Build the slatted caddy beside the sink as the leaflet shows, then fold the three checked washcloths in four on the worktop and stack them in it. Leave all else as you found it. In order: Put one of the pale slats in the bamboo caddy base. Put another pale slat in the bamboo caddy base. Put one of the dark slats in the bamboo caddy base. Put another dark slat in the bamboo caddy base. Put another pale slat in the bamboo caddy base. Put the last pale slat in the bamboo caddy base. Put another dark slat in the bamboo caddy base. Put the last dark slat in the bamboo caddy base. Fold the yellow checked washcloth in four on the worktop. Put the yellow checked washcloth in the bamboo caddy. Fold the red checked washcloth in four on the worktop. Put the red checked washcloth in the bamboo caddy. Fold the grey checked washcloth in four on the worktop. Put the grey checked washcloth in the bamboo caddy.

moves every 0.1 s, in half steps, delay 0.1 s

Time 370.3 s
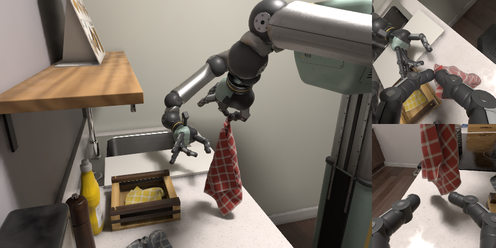C520 R513602461549521415413500450034t500473645i523601630m500526647r477603629e536542563 L530556426497570572578547458000t500510645i523422645m500494646r477421645e601513344

R511498485t500501500m500499500r500499500
R514498481t500503499m500496499
R516496475t500500501i500502498m500502501
R519496472r500500501
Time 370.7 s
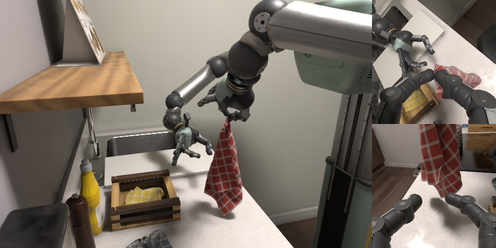C520 R515602458549521415413500450028t500476644i523601631m500521646r477602629e536543562 L530556426497570572578547458000t500510645i523422645m500494646r477421645e601513344

R521498472i500503497
R518498474r500500501
R516498475
R516500477
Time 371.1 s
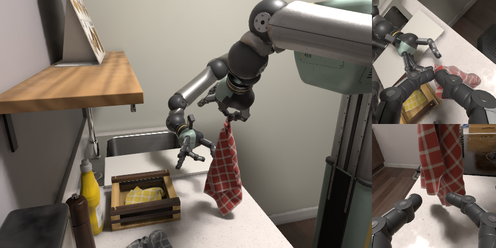C520 R519602451549521415413500450030t500475645i523601631m500523647r477602630e537546560 L530556426497570572578547458000t500510645i523422645m500494646r477421645e601513344

R514502479r500501499e497502488
R514502481498500500500
R514502483
R514502483
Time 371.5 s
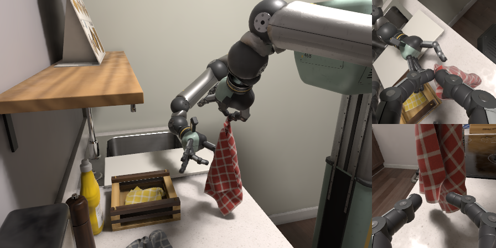C520 R522603447549520415413500450030t500475645i523601631m500523647r477601630e537547558 L530556426497570572578547458000t500510645i523422645m500494646r477421645e601513344

R511502485
R509502489
R507500493
R507500495
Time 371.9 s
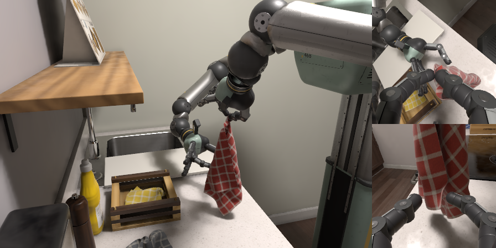C520 R523604444549520415413500450030t500475645i523601631m500523647r477601630e537548557 L530556426497570572578547458000t500510645i523422645m500494646r477421645e601513344

hold
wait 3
Rt500503500i500502498m500498500
Rt500506500m500495500
hold
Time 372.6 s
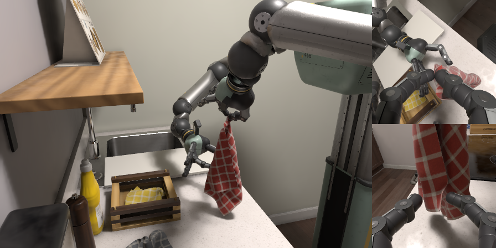C520 R523604443549520415413500450026t500478645i523600632m500521647r477601630e537548556 L530556426497570572578547458000t500510645i523422645m500494646r477421645e601513344

Rt500506500m500495500
Rt500506500m500495500
Rt500506500m500495500
Rt500506500m500495500
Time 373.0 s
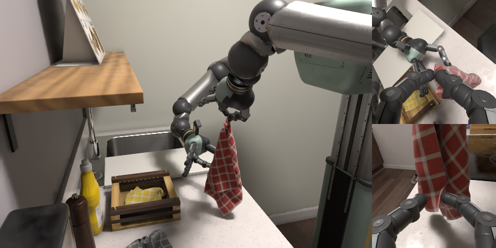C520 R523604443549520415413500450015t500483645i523600632m500516647r477601630e537548556 L530556426497570572578547458000t500510645i523422645m500494646r477421645e601513344

Rt500506500m500495500
Rt500506500m500495500
Rt500506500m500495500
Rt500505500m500495500
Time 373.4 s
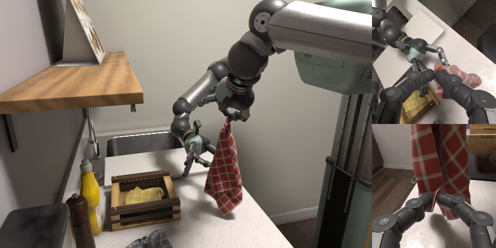C520 R523604443549520415413500450003t500490645i523600632m500510647r477601630e537548556 L530556426497570572578547458000t500510645i523422645m500494646r477421645e601513344

Rt500506500m500495500
Rt500507499m500494499
Rm500493499
Rt500508496m500489495r500501499
Rt500518490i500500499m500473485r500498501
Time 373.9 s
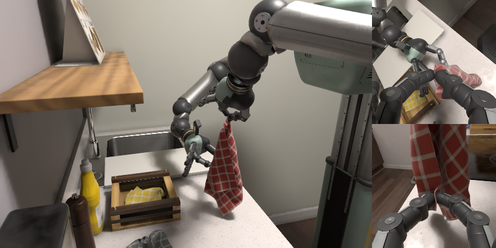C520 R523604443549520415413500450000t500493647i523600632m500509648r477601630e537548556 L530556426497570572578547458000t500510645i523422645m500494646r477421645e601513344

Rt500528483i500497502m500461473r500495504
Rt500530480i500494504m500458469r500493505
Rt500529481i500495504m500459470r500495504
Ri500497502r500497502
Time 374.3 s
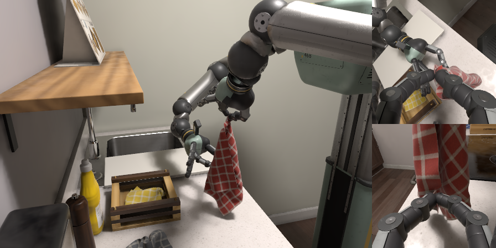C520 R523604443549520415413500450000t500496645i523593637m500507647r477594637e537548556 L530556426497570572578547458000t500510645i523422645m500494646r477421645e601513344

Rt500525484m500455467r500499501
Ri500499501r500499501
Ri500497502r500498501
Rr500498501
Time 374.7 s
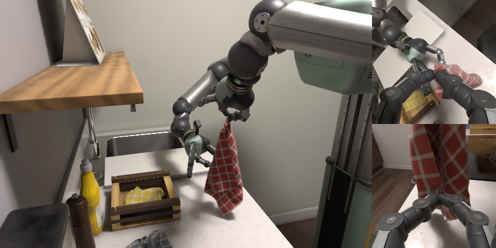C520 R523604443549520415413500450000t500499643i523590639m500509648r477590639e537548556 L530556426497570572578547458000t500510645i523422645m500494646r477421645e601513344

Ri500498501
hold
Ri500499500
Ri500497501
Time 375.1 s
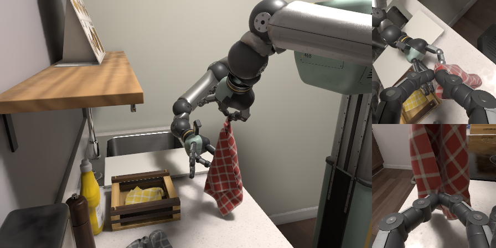C520 R523604443549520415413500450000t500499643i523587641m500510649r477584643e537548556 L530556426497570572578547458000t500510645i523422645m500494646r477421645e601513344

Ri500496502
Ri500495503
Ri500495502
hold
hold
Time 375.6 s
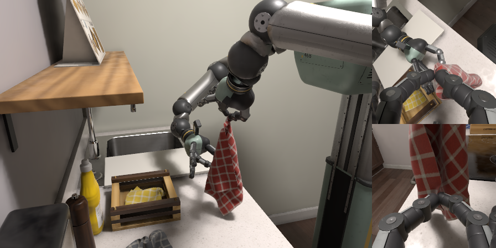C520 R523604443549520415413500450000t500499643i523579644m500510649r477584643e537548556 L530556426497570572578547458000t500510645i523422645m500494646r477421645e601513344

R504496504i500498501 L504498502
R505494507502500502500 L506498503500498500500
R507492511504502504500 L510500501500496498500
R509490515504502504500 L514502501500494498500
R512488519506502505500 L518502500500492498500
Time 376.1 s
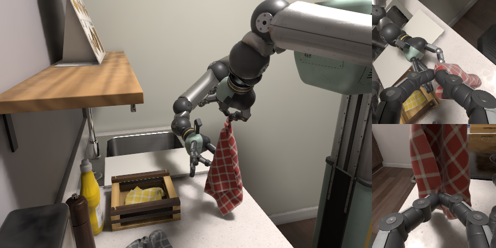C520 R524603444548522415413499451000t500499643i523578645m500510649r477584643e537548558 L530557426496569572579546460000t500510645i523422645m500494646r477421645e602514343

R514484521505502507500 L520502500500490498500
R514484525507502509500 L520504500500488496500
R516484527507502509500 L522504500500488496500
R516482527507502509500 L522504500500488496500
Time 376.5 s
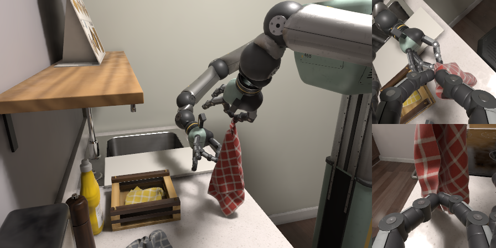C520 R526601449546528416412497452000t500499643i523577645m500510649r477584643e539546566 L534558426492569572583544466000t500510645i523422645m500494646r477421645e607515341

R518482528507504509500 L524506500500488496500
R518482526507504509500 L524508500500488496500
R518482526507502507500 L522506500502488496500
R518482526509502507500 L522508500503488494500
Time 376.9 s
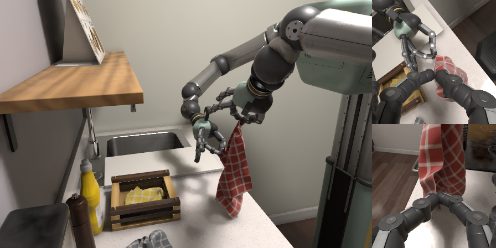C520 R529597454541536416411494454000t500499643i523577645m500510649r477584643e542542575 L538559425488570571587542474000t500510645i523422645m500494646r477421645e613516339

R516482525509502509500 L522510502501488494500
R516482525507502509500 L524510502500486496500
R518482524507502509500 L524510502500486496500
R520482524507504509500 L522512502500488496500
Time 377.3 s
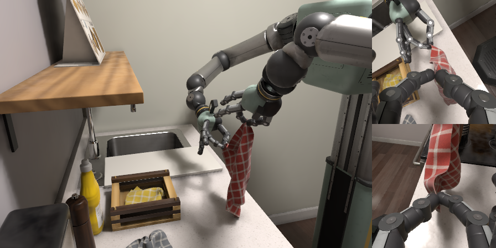C520 R532594460538544418411492455000t500499643i523577645m500510649r477584643e544538582 L542561425484569570591539483000t500510645i523422645m500494646r477421645e620517337

R518482524507504509500 L522512504500488496500
R518484524507502509500 L522514504500488496500
R518484522509502509500e506474521 L522514504500488496500
R518484522509502509500 L520516504500488496500
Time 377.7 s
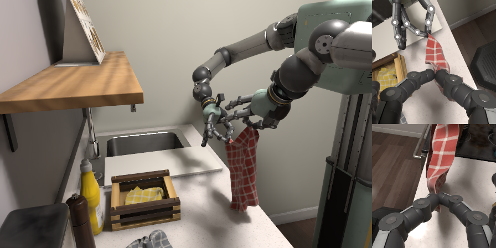C520 R536591465532550420411488456000t500499643i523577645m500510649r477584643e547534588 L547564426479570569593536491000t500510645i523422645m500494646r477421645e625517336

R518484520507502509500 L522516504500486496500
R518484520507502509500 L522516506500486496500
R520484522507504509500 L522516506500488496500
R520486520507504509500 L521518508500488496500
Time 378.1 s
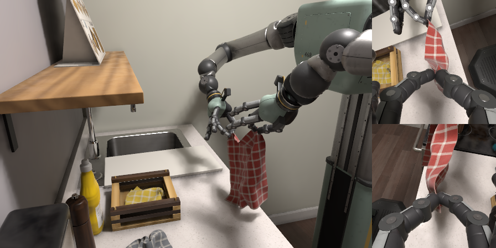C520 R540587470527558423411484457000t500499643i523577645m500510649r477584643e550529594 L551569426474570566595532502000t500510645i523422645m500494646r477421645e632517335

R520486518509502509500 L521520508500488496500
R519484518509502509500 L522520506500488496500
R519484518507504509500 L521520508500488496500
R520486518507504509500 L519520508500486496500
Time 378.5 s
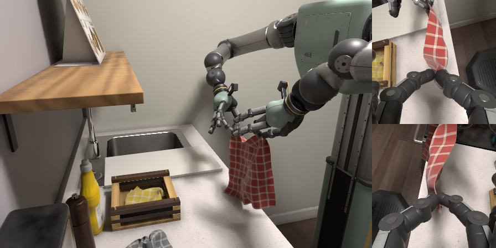C520 R543585473522564426411481458000t500499643i523577645m500510649r477584643e552526597 L555573428471571564595530509000t500510645i523422645m500494646r477421645e635517335

R520486518507502509500 L519520510500486496500
R519488516507502509500 L517518508500488496500
R517490514507502507500 L517516508500490496500
R513490511506502505500 L514514505500492498500
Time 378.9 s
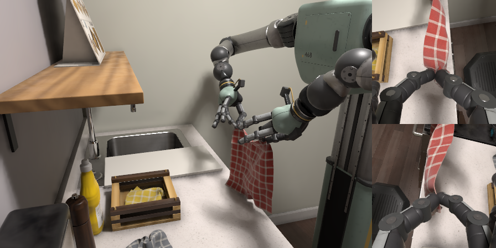C520 R547582477515569429412478459000t500499643i523577645m500510649r477584643e554523600 L558577429468572562595527519000t500510645i523422645m500494646r477421645e638518335

R511492509506502505500 L512512505500494498500
R509494507 L510508505500496498500
R508496505502500502500 L506504503500496500500
R504498502 L504502500500498500500
